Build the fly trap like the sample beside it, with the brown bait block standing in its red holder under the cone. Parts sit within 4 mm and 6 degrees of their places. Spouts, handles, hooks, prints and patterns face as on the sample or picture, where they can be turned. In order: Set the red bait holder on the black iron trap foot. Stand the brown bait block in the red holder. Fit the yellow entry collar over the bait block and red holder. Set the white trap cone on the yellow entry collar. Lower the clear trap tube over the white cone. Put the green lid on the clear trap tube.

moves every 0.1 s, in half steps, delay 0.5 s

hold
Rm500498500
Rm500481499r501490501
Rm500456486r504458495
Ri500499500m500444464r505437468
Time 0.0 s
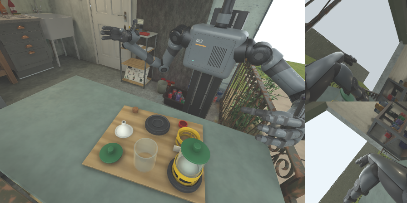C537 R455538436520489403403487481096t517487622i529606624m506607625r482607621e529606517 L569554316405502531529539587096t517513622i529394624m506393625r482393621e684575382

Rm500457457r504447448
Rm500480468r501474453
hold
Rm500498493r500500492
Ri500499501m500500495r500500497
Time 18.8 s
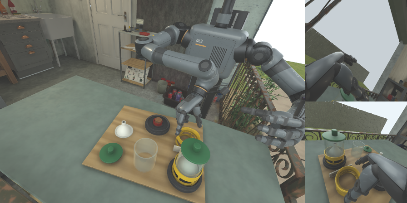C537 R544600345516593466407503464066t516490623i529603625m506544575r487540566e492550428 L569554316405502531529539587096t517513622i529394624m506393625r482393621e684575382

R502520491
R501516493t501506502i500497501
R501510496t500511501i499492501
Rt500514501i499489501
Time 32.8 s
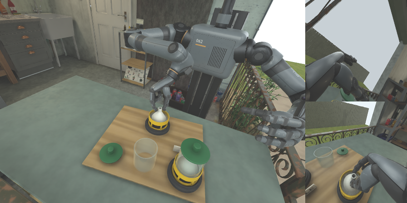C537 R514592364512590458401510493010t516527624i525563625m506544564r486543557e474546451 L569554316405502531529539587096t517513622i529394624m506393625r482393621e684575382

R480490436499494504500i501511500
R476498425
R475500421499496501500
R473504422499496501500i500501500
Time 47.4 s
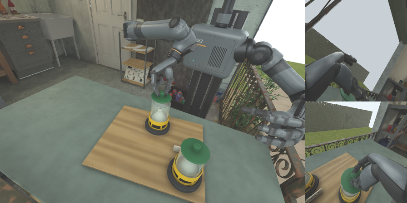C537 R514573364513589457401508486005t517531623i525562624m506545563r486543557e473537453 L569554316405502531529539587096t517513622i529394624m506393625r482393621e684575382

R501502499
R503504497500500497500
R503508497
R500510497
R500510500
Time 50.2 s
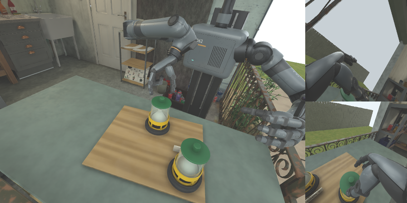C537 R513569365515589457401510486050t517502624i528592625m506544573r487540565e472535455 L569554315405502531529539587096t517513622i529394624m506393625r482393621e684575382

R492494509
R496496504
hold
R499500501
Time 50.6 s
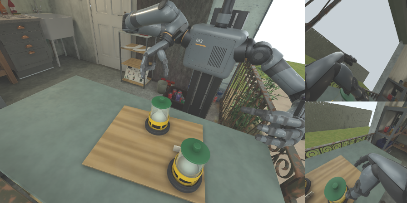C537 R505561377515589457401510486053t516499624i528593625m506544574r487540566e469530471 L569554316405502531529539587096t517513622i529394624m506393625r482393621e684575382

hold
hold
hold
hold
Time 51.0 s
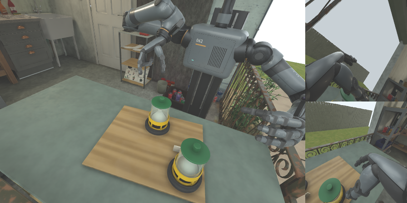C537 R502558381515589457402510486053t516499624i528593625m506544575r487540566e468529476 L569554316405502531529539587096t517513622i529394624m506393625r482393621e684575382

hold
hold
hold
hold
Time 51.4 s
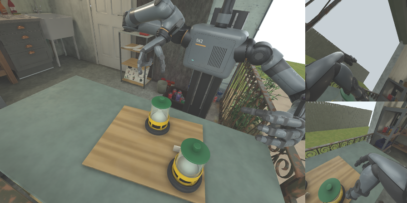C537 R502558382515589457401510486053t516499624i528593625m506544575r487540566e468529476 L569554316405502531529539587096t517513622i529394624m506393625r482393621e684575382

hold
hold
hold
hold
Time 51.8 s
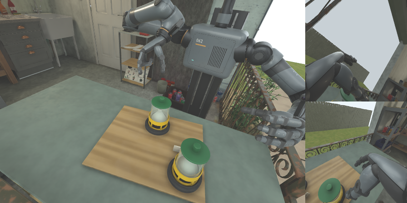C537 R502558382515589457401510486053t516499624i528593625m506544575r487540566e468529476 L569554316405502531529539587096t517513622i529394624m506393625r482393621e684575382

done
